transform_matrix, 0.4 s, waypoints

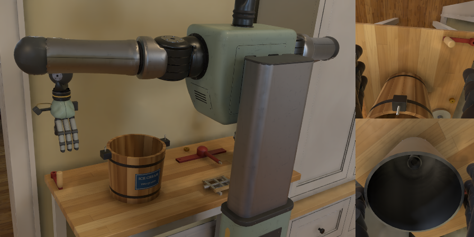R 346 -418 139, 0 0 -100, 49 87 0, 126, tips 0 -75 145, 23 74 147, 0 74 147, -23 74 147. L 413 444 266, -1 1 -100, 100 -1 -1, 126, tips 0 76 145, 23 -74 147, 0 -74 147, -23 -74 147. Base. Camera -790 783 806, 78 -53 -35, -54 -84 6
right matrix: -0.872 0.490 0.002 0.346 0.490 0.872 -0.001 -0.418 -0.002 0.000 -1.000 0.139; gripper: 0.126; thumb: 0.000 -0.075 0.145; index: 0.023 0.074 0.147; middle: 0.000 0.074 0.147; ring: -0.023 0.074 0.147
left matrix: 0.009 1.000 -0.010 0.413 1.000 -0.009 0.014 0.444 0.014 -0.010 -1.000 0.266; gripper: 0.126; thumb: 0.000 0.076 0.145; index: 0.023 -0.074 0.147; middle: 0.000 -0.074 0.147; ring: -0.023 -0.074 0.147
base: 0.000 0.000 0.000

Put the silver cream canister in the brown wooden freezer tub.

right matrix: -0.872 0.490 0.006 0.347 0.490 0.872 0.000 -0.417 -0.005 0.003 -1.000 0.130
left matrix: 0.009 1.000 -0.010 0.413 1.000 -0.009 0.013 0.444 0.012 -0.010 -1.000 0.266
